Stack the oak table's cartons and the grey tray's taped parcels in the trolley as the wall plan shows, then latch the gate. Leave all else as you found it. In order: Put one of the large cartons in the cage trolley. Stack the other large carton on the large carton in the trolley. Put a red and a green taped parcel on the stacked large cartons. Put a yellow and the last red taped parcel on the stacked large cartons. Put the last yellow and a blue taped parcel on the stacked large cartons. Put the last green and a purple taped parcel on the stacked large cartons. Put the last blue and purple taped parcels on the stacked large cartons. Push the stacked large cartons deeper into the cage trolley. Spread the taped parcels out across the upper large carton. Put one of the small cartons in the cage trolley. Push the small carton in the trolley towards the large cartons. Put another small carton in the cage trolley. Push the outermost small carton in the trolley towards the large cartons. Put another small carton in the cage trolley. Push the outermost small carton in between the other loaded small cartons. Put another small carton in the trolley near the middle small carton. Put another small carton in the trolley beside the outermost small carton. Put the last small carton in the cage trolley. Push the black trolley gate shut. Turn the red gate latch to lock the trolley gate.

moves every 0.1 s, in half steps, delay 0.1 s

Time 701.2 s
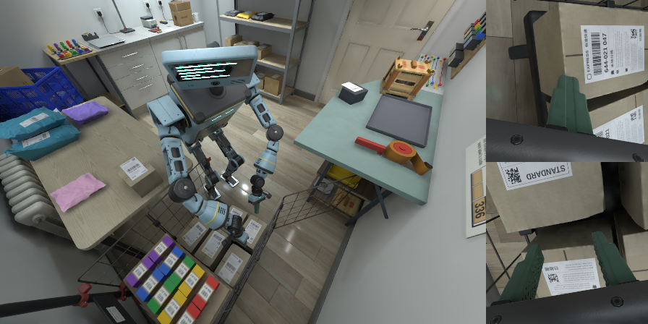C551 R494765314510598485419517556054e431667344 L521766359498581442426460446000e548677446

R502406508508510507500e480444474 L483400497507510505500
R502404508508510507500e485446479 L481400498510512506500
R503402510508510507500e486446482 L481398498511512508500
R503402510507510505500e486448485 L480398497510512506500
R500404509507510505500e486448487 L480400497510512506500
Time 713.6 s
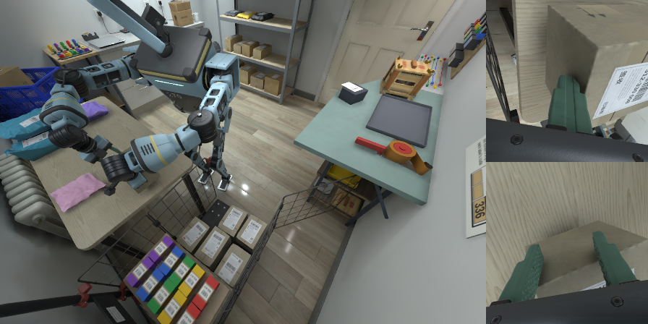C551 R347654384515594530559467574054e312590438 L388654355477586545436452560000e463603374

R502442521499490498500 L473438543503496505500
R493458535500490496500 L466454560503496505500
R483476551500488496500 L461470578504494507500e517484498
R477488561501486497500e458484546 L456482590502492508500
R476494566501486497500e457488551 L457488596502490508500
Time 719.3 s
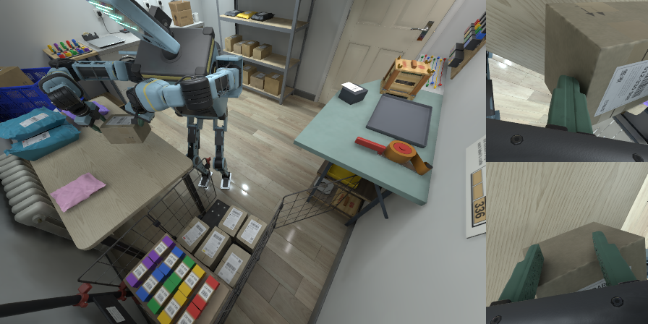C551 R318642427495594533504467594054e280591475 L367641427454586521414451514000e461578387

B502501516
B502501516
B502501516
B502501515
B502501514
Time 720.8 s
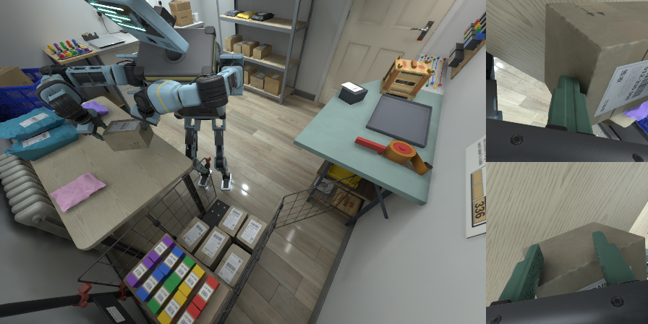C551 R327642413491594532493468594054e283591456 L376641418452586515413451504000e474578390

B502501511
B502501513
R508500503 B502501514
B502501515
B502501516
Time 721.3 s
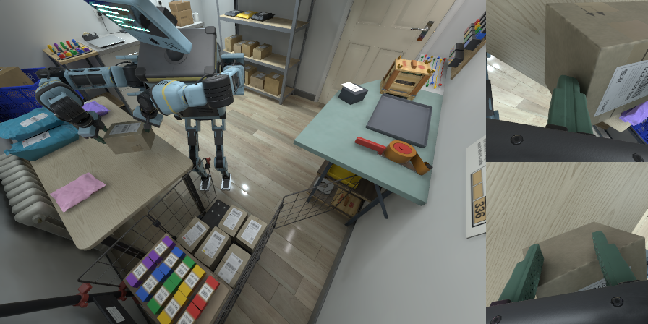C551 R331642407490594532489467594054e286591448 L380641415451586513413451500000e479578391

B502501517
B502501517
B502501516
B502501515
B502501514
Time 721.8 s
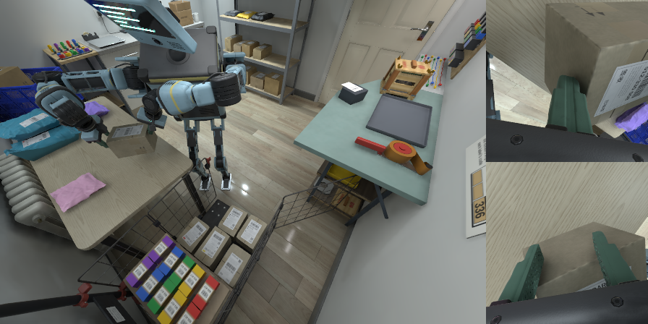C551 R338642399488594531483467593054e290591436 L386641411450586510413451494000e487578393

B502501512
B501500510
B501500508
B501500506
hold
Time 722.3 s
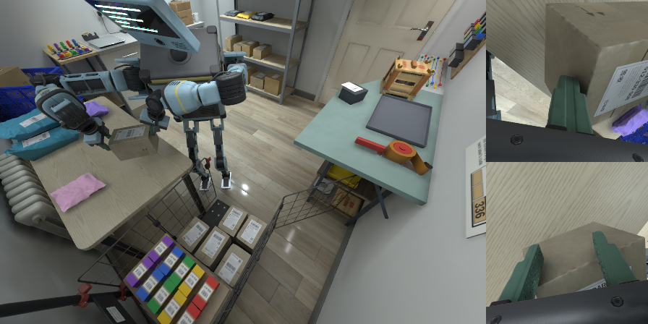C551 R341642396487594530479467592054e292591431 L389641409450586508413451491000e490578395

B500500501
B500501502
B500501505
B501500507
B502500509
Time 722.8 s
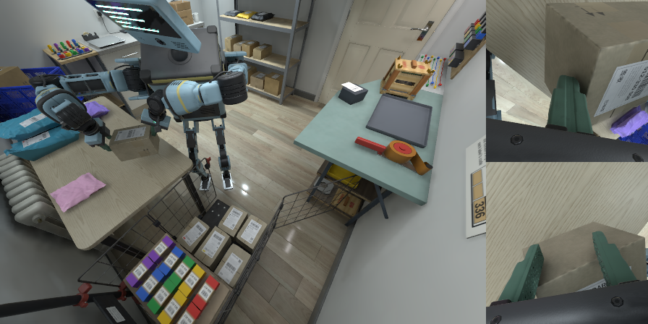C551 R343642394486594530478468592054e293591429 L390641408450586507414451490000e492578395

B502501512
B502501514
B502501514
B502501515
B502501516
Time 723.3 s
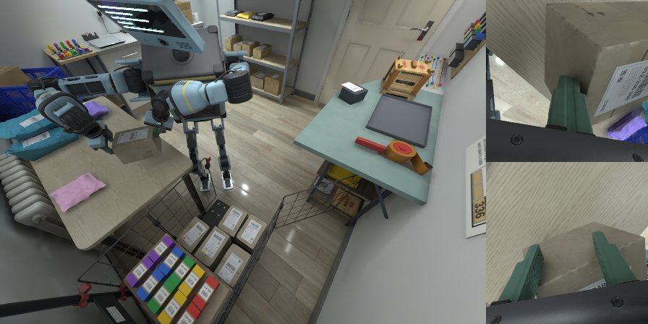C551 R349642389485594529473467591054e297591420 L395641405450586505414451485000e497578398

B502501517
B502501517
B502501516
B502501514
B502501513
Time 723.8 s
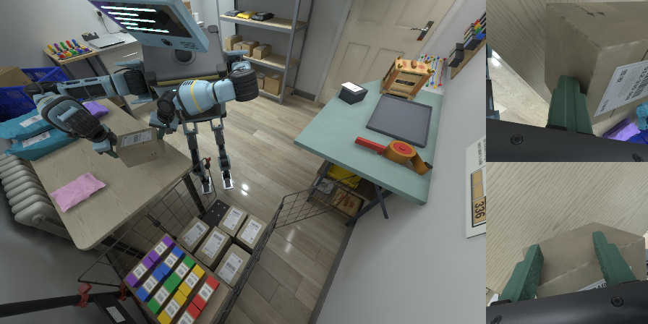C551 R355642383483594528468467589054e301591413 L400641402449586502415451481000e502578401

B501501512
B501501510
B501500507
B501500504
hold
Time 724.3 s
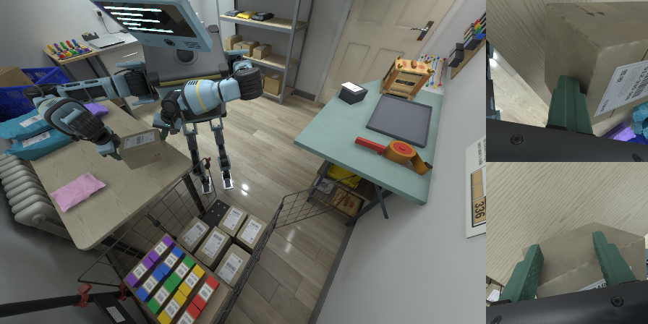C551 R359642380482594528465467588054e304591407 L404641400449586500416451477000e506578403

B500500501
B500500503
B501501506
B501501508
B501501510
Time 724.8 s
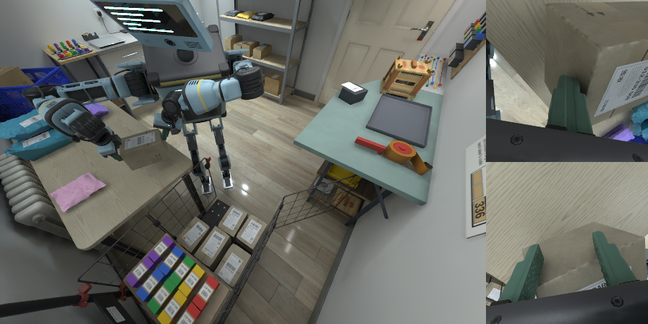C551 R361642378482594527463467587054e306591404 L405641399449586499416451476000e508578404

B502501512
B502501514
B502501515
B502501516
B502501517
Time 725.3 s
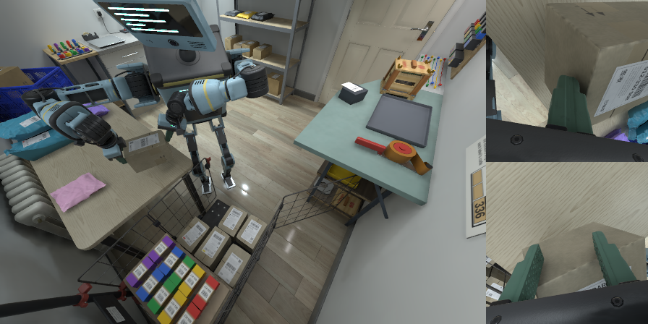C551 R367642374480594527459467585054e310591399 L410641398449586497418451472000e512578407

B502501517
B502501516
B502501515
B502501514
B502501513
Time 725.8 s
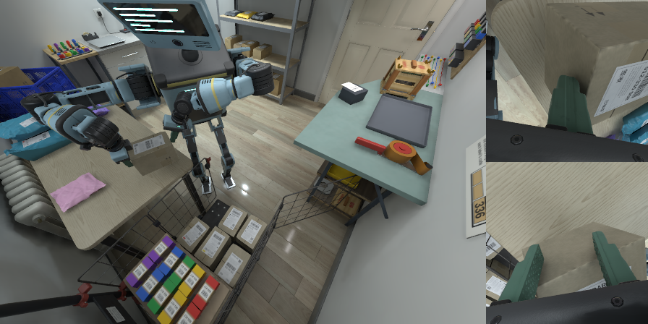C551 R375642370479594525454467583054e317591390 L416641396450586493420451467000e518578411

B502500512
B501500510
B501500507
B500501504
hold
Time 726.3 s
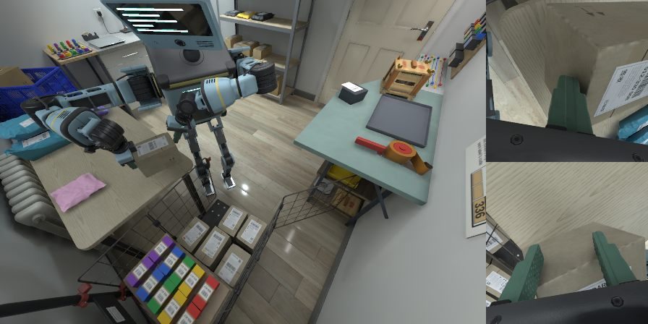C551 R379642367478594524451467581054e321591385 L420641394450586492421451464000e521578414

B500500501
B501500503
B501500506
B501500508
B501501510
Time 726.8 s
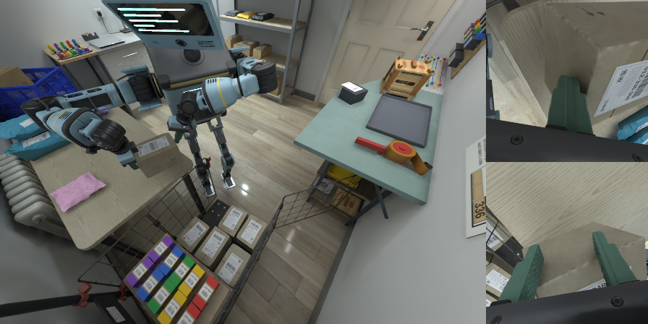C551 R382642366477594524450467580054e323591383 L422641394450586491421451463000e523578415

B502501512
B502501514
B502501515
B502501516
B502501517
